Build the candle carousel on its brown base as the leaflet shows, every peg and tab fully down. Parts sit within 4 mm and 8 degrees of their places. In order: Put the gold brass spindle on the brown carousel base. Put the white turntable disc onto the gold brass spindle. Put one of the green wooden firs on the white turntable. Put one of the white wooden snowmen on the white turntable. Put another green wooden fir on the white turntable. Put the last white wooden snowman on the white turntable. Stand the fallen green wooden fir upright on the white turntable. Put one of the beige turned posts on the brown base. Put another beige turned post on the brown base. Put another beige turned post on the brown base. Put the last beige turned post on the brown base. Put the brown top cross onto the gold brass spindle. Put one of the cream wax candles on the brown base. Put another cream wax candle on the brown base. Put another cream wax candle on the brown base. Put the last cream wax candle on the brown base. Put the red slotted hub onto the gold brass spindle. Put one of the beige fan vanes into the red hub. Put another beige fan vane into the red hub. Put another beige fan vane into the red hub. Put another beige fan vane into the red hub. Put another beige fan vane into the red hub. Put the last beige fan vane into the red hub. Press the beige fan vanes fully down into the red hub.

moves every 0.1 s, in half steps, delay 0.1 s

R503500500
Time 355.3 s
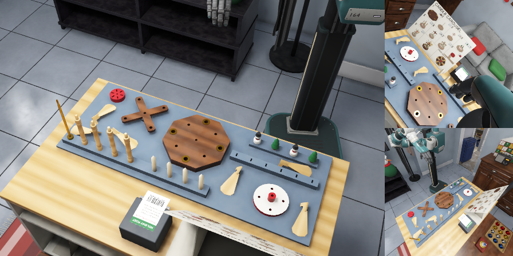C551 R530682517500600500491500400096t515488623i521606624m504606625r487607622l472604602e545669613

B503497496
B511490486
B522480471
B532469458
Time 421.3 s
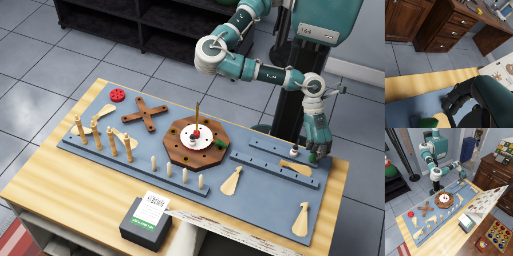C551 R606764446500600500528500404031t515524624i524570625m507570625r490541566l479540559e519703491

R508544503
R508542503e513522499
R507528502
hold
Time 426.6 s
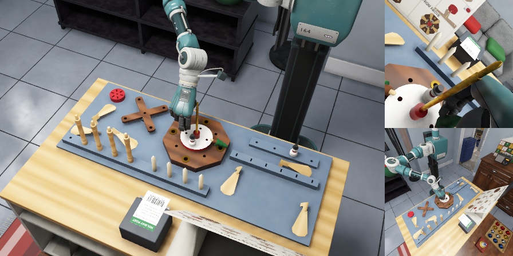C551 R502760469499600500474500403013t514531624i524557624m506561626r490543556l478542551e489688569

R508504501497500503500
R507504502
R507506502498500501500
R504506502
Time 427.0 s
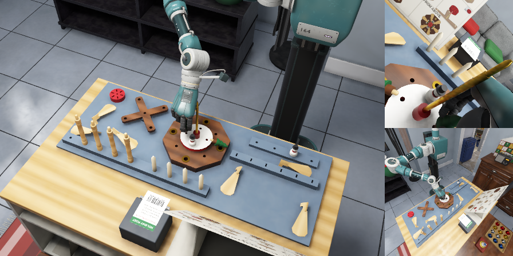C551 R503761469497600498474498403013t514531624i524557624m506561626r490543556l478542551e489688569

R503504500
R499502498
R502504499
R502504499
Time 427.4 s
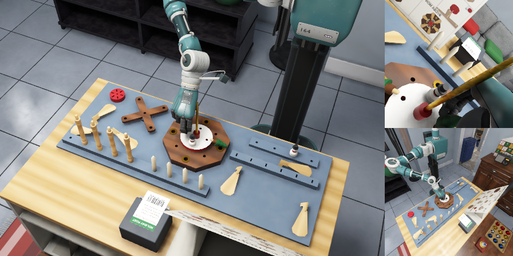C551 R502762469497600498474498403013t514531624i524557624m506561626r490543556l478542551e489689569

R500504500
R501504502
R503506503500500503500
R505508503498500507500
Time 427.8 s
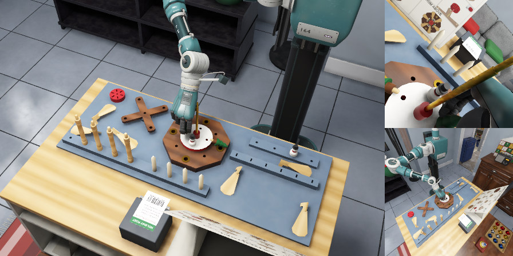C551 R502763469497600498474497403013t514531624i524557624m506561626r490543556l478542551e489689568

R507508502497500508500
R507508502497500505500
R504506502
R501506502
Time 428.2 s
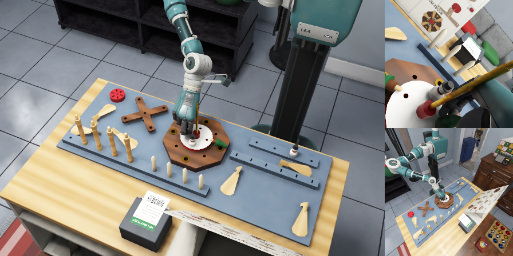C551 R503765469492600497475495403013t514531624i524557624m506561626r490543556l478542551e489690568

R501504502
R503504500t500511497m499490495
R503498500t500512496i499499500m499489495
Ri499497499m499490495
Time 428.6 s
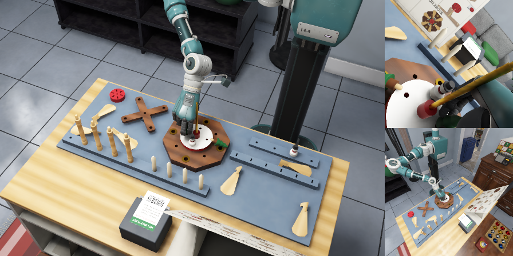C551 R503765469492600496475494403013t514531624i524556624m506561625r490543556l478542551e489690568

hold
hold
hold
hold
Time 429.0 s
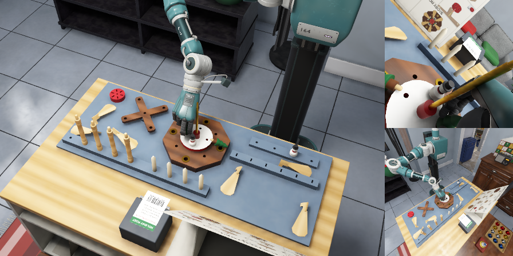C551 R503765469492600497475495403012t514532624i523556624m505561625r490543556l478542551e489690568

Rt500506499i500499500m500494498
Rt500499500i499500500m500499500
Ri500501500m500501500
Rt500499500i500502500m500502500
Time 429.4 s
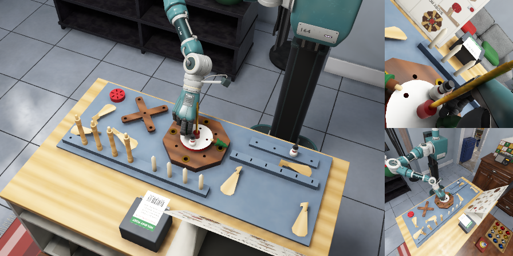C551 R503765469492600497475495403014t514530624i523556624m505562626r490543556l478542551e489690568

Rt500499500i501503500m500503500
Rt500497500i500503500m500503500
Rt500493500i500510501m500507500r500500503l500498502
Rt501494500i500510501r500499503l501497503
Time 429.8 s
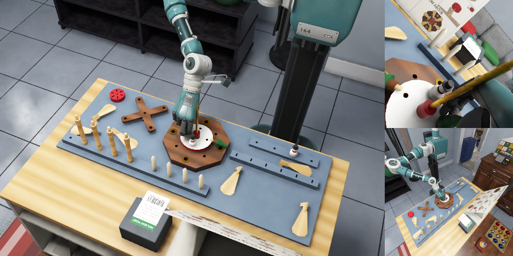C551 R503765469492600497475495403019t514528624i523559624m505565626r490543556l478542551e489690568

Ri500509501m501504500r500498507l500498505
Rt501499500r500499504
Rl500500502
Rr500500502l501500502
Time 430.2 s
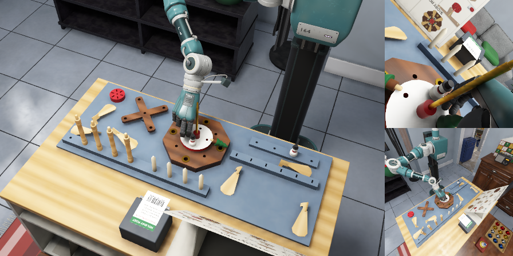C551 R503765469492600497475495403032t515523624i523570625m506570626r490541562l478539556e489690568

R504488502
R504466502r500500502
R503448503r500500502l500500502
R502440506
R508456525r500500502
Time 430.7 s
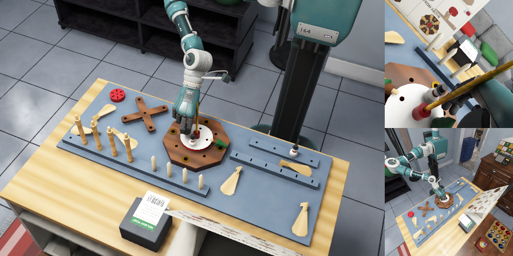C551 R503759469492600496475495403032t515523624i523570625m506570626r490541564l479539558e489688570

R512484556500502497500r500499501
R534508569500504497500
R566516554500506497500
R594516519500506497500
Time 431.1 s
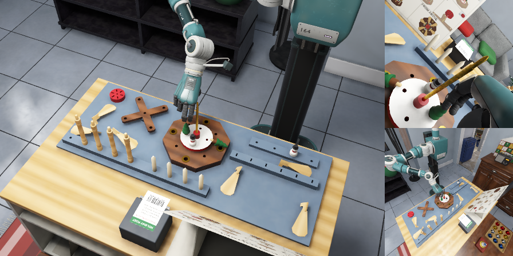C551 R506755478493600496473495404032t515523624i523570625m506570626r490540566l478539559e492687580

R604512486502506499500
R609508466502506499500e478520397
R609504458500506497500e482522380
R608504456e495524366
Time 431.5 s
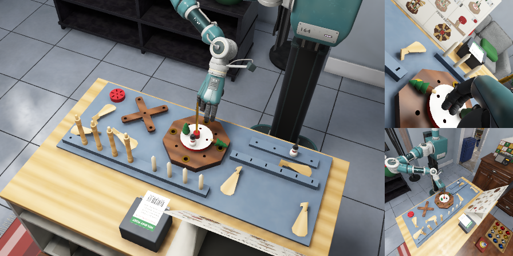C551 R526758478495600498469496405032t515523624i523570625m506570626r490540566l479539559e489690568

R609506458500504497500
R609504460500506497500
R609504460e535536361
R609504458500504500500e546534361
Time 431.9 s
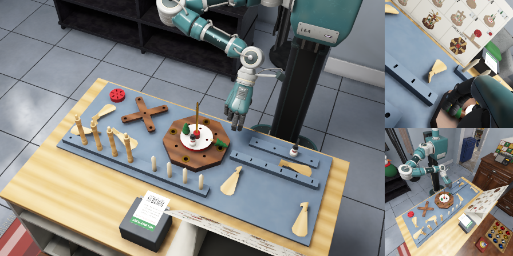C551 R548759470497600498465498406032t515523624i523570625m506570626r490540566l479539559e490697538

R609504458500506497500e561534369
R609506460500506497500e570534380
R607506462500504497500e576530393
R602504464500504497500e581528408
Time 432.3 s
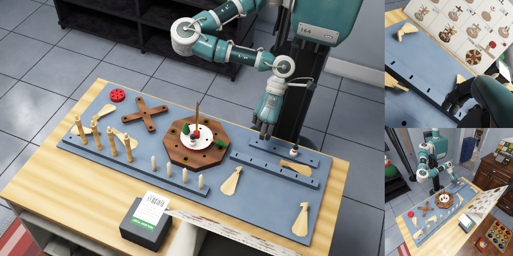C551 R570760461499600499462499408032t515523624i523570625m506570626r490540566l479539559e503704510

R591502468e576524426
R565502477499502498500e554518453
R530502489e525508480
R507500499
